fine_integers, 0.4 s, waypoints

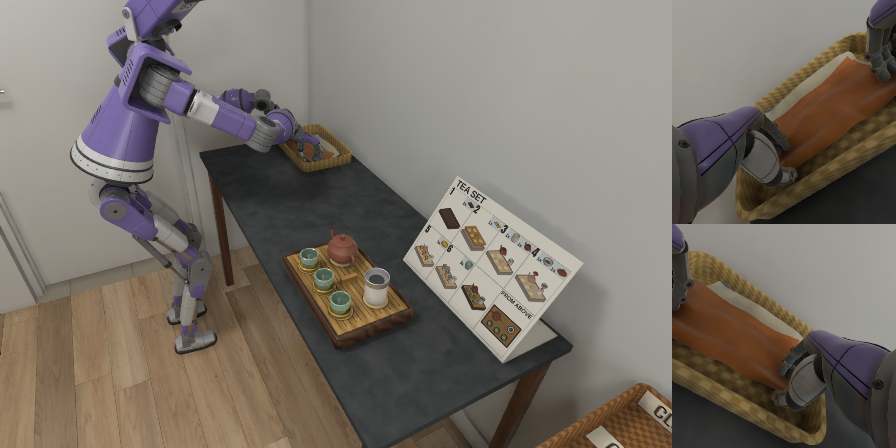R 598 -20 789, 4 0 -100, 100 -1 4, 25, tips 14 27 125, 21 67 125, 4 67 125, -13 67 122. L 591 179 787, 3 0 -100, -100 1 -3, 28, tips 15 -25 125, 21 -68 126, 4 -68 125, -12 -69 121. Base. Camera -65 -1518 1636, 38 72 -59, 89 -45 3
59802,-2021,78853,22057,21926,419,2494,1449,2702,12452,2073,6692,12543,390,6700,12549,-1277,6724,12178,59073,17880,78718,-21948,22168,-390,2796,1478,-2505,12464,2099,-6797,12557,394,-6805,12527,-1226,-6882,12141,0,0,0

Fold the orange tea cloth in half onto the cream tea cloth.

59769,-2103,78337,22089,21957,350,2479,1460,2668,12459,2069,6660,12519,394,6713,12517,-1279,6718,12181,59130,17800,78228,-22045,22074,-388,2805,1467,-2517,12464,2102,-6790,12559,390,-6845,12532,-1229,-6875,12144,8,-7,0
